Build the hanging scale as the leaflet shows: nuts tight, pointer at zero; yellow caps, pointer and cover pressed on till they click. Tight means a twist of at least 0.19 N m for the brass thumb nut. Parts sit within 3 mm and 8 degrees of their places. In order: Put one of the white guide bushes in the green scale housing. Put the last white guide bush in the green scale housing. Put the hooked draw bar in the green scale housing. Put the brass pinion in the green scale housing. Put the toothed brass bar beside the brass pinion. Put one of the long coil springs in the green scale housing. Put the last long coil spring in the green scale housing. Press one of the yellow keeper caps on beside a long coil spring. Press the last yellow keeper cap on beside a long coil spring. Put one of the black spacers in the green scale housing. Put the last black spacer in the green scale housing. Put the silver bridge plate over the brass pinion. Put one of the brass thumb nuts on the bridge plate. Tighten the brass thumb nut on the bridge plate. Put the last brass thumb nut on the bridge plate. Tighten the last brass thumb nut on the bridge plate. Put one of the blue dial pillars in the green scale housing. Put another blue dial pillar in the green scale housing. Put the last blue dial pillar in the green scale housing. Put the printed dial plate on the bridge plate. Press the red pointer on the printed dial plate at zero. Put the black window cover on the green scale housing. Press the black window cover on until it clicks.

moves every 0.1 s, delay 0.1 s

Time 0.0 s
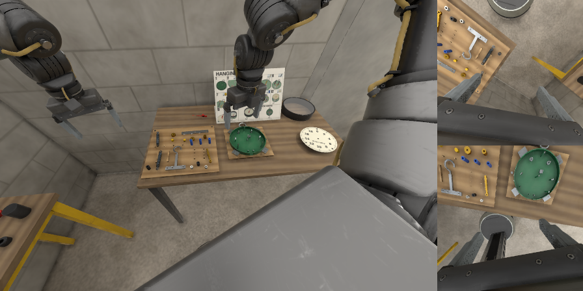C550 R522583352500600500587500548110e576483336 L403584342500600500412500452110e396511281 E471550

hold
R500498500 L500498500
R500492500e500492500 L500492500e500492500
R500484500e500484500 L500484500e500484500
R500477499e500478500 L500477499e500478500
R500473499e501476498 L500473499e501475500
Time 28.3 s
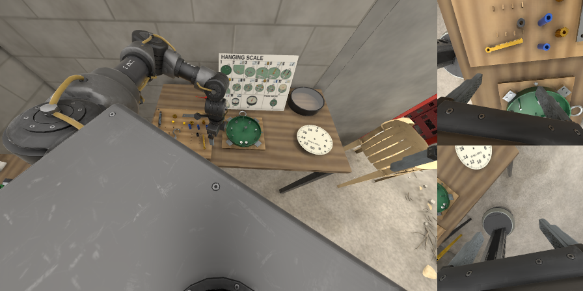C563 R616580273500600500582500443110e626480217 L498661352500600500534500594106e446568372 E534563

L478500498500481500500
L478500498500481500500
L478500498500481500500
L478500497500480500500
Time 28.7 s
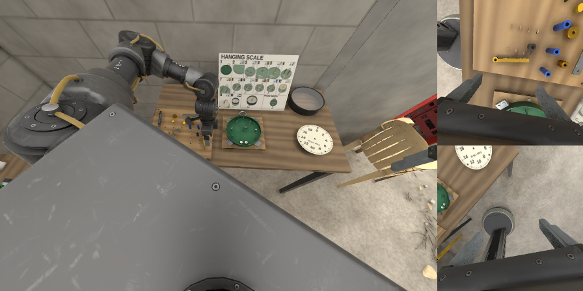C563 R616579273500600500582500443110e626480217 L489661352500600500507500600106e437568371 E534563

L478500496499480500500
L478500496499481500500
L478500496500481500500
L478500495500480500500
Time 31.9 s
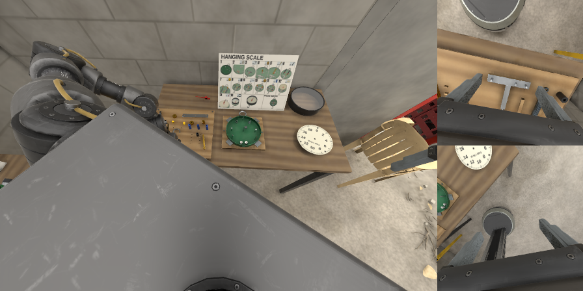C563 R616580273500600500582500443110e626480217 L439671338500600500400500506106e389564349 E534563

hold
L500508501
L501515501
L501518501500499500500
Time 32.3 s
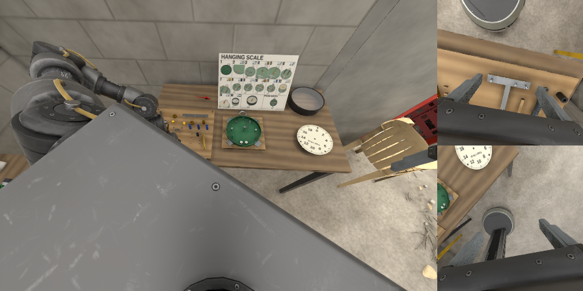C563 R616579273500600500582500443110e626480217 L439672338500600500400500507106e390565350 E534563

L501515501
L499510500
L500504500
hold
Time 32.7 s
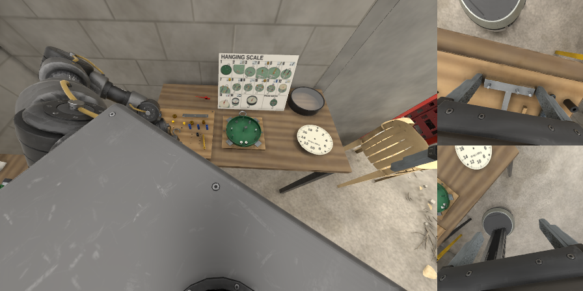C563 R616579273500600500582500443110e626480217 L439678338500600500400500506106e392568350 E534563

L500499500500500500460
L500499500500500500460
L500500500500500500460
L500500500500500500460
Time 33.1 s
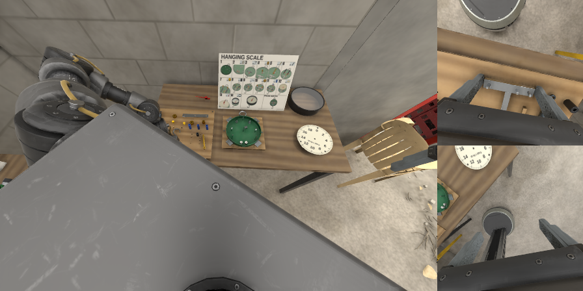C563 R616580273500600500582500443110e626480217 L439678338500600500400500506096e391568350 E534563

L500500500500500500490
L500500500500500500490
L500500500500500500490
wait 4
L500494500
L500489500
L500485500
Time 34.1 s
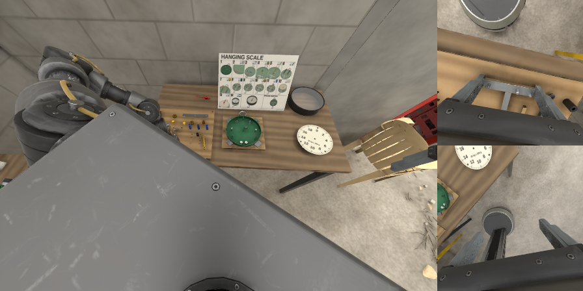C563 R616579273500600500582500443110e626480217 L439677338500600500400500506095e391568350 E534563

L501482500500501500500
L504472505500505500500e497484502
L508464511500510500500
L512468517500515500500
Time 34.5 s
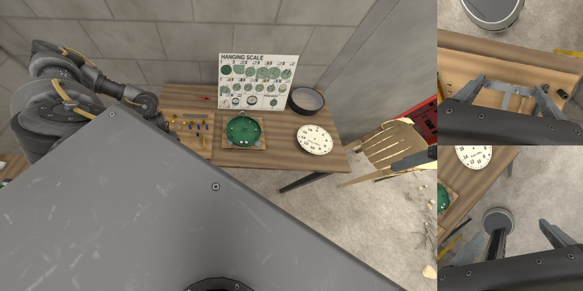C563 R616579273500600500582500443110e626480217 L440668339500600500401500510095e390564350 E534563

L514481520500518500500
L516492522500520500500
L516497523501520500500
L516499522501519500500
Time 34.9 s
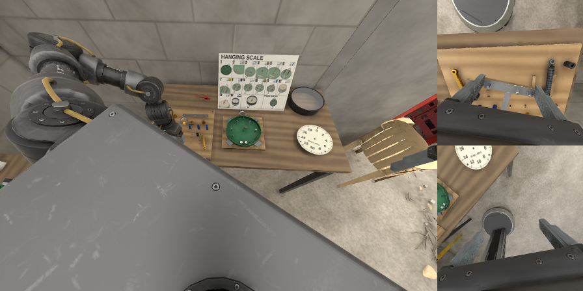C563 R616580273500600500582500443110e626480217 L446661347500600499406501535095e392560353 E534563

L515499522501519500500
L516499522501520500500
L516499522501520500500
L516499520501519500500
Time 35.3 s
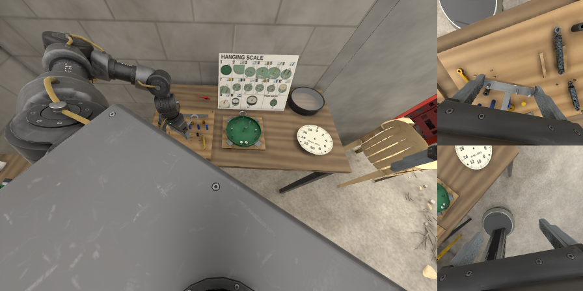C563 R616580273500600500582500443110e626480217 L452661356500600500420500559095e398561357 E534563

L516498520501519500500
L517498518501519500500e519498511
L518499517500520500500
L518499515500520500500
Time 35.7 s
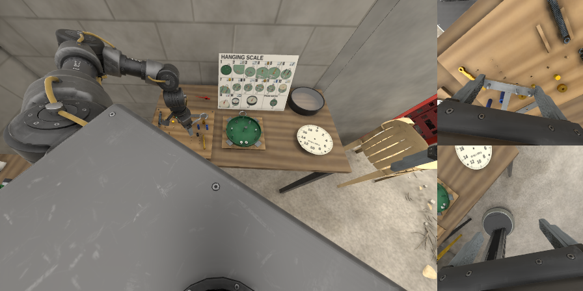C563 R616580273500600500582500443110e626480217 L459661364500600500439500579095e405562361 E534563

L518499514501519500500
L519499512501519500500
L519499511500520500500
L519499509500520500500
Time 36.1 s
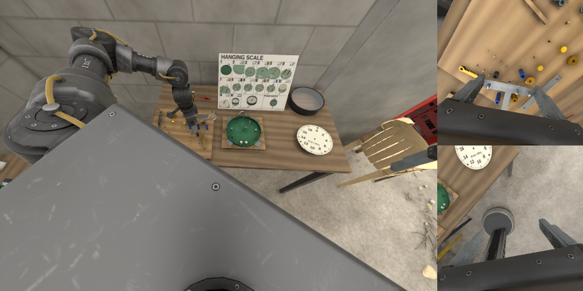C563 R616580273500600500582500443110e626480217 L466661369500600500463500593095e412562365 E534563

L520499508500519499500
L521499506501519499500
L522499505501519500500
L522499504500519500500
